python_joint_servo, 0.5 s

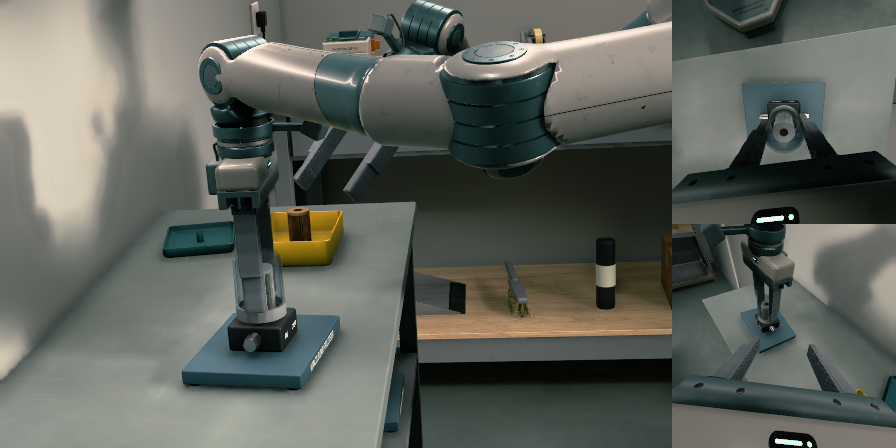R joints 46 31 -34 123 -132 85 20, 655 -100 168, 59 47 -65, 62 -78 0, 89. L joints 84 10 -81 59 -100 94 40, 747 51 83, 0 0 -100, 14 99 0, 57. Torso joints 706. Camera 674 1282 520, -2 -96 -28, -100 4 -7
right.servo_j([0.799, 0.546, -0.598, 2.154, -2.307, 1.480, 0.346])
right.gripper.move(0.089)
left.servo_j([1.458, 0.174, -1.409, 1.034, -1.740, 1.636, 0.701])
left.gripper.move(0.057)
torso.move(0.706)

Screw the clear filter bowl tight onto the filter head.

left.servo_j([1.481, 0.178, -1.462, 1.043, -1.701, 1.608, -0.468])
left.gripper.move(0.047)
